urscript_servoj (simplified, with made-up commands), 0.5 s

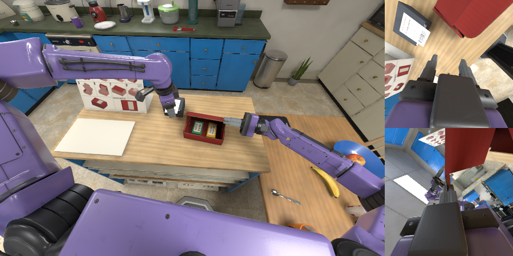R joints 60 60 100 102 9 -54 32, 487 -75 201, 5 100 0, -59 3 -81, 2. L joints 139 40 46 112 -43 -79 14, 483 174 232, 13 0 -99, -88 -45 -12, 55. Torso joints 830. Base. Head 10 56. Camera 120 12 654, 55 10 -83, 17 -98 0
right: servoj([1.0402, 1.0464, 1.7471, 1.7804, 0.1550, -0.9339, 0.5633])
right: rq_move(250)
left: servoj([2.4228, 0.7007, 0.8097, 1.9610, -0.7469, -1.3815, 0.2517])
left: rq_move(106)
set_torso([0.830])
set_base([0.000, 0.000, 0.0000])
set_head([0.1746, 0.9761])

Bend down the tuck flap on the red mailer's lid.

right: servoj([0.7240, 0.9773, 2.0122, 1.7298, -0.0377, -0.9739, -0.5570])
right: rq_move(255)
left: servoj([2.4213, 0.7012, 0.8089, 1.9621, -0.7499, -1.3792, 0.2519])
set_torso([0.831])
set_base([0.000, 0.000, 0.0004])
